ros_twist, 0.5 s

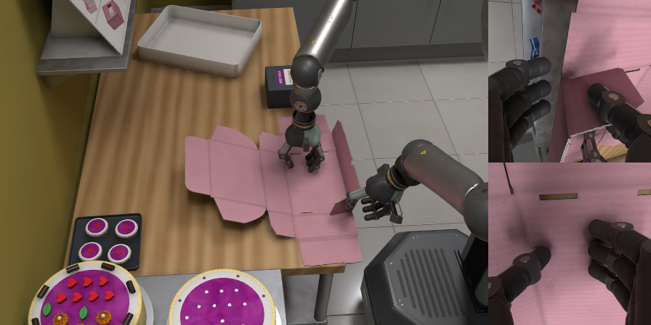R 547 -44 841, 0 0 -100, -100 -6 0, 34, tips 0 -27 145, 23 26 147, 0 25 147, -23 25 147. L 421 139 863, 42 -21 -89, 91 11 40, 34, tips 0 26 145, 23 -25 146, 0 -25 147, -23 -25 147. Base. Camera 736 1036 1992, -2 -69 -73, -100 5 -2

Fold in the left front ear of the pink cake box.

right_twist: {linear: {x: 0.001, y: -0.002, z: 0.000}, angular: {x: 0.00, y: 0.00, z: 0.00}}
right_gripper: {position: 0.033}
right_thumb: {thumb_x: 0.000, thumb_y: 0.000, thumb_z: 0.000}
right_index: {index_x: 0.000, index_y: -0.002, index_z: 0.000}
right_middle: {middle_x: 0.000, middle_y: 0.000, middle_z: 0.000}
right_ring: {ring_x: 0.000, ring_y: 0.000, ring_z: 0.000}
left_twist: {linear: {x: 0.011, y: -0.079, z: 0.024}, angular: {x: 0.55, y: 0.27, z: -0.51}}
left_gripper: {position: 0.035}
left_thumb: {thumb_x: 0.000, thumb_y: 0.000, thumb_z: 0.000}
left_index: {index_x: 0.000, index_y: 0.000, index_z: 0.000}
left_middle: {middle_x: 0.000, middle_y: 0.000, middle_z: 0.000}
left_ring: {ring_x: 0.000, ring_y: 0.000, ring_z: 0.000}
cmd_vel: {linear: {x: 0.000, y: 0.000}, angular: {z: 0.000}}
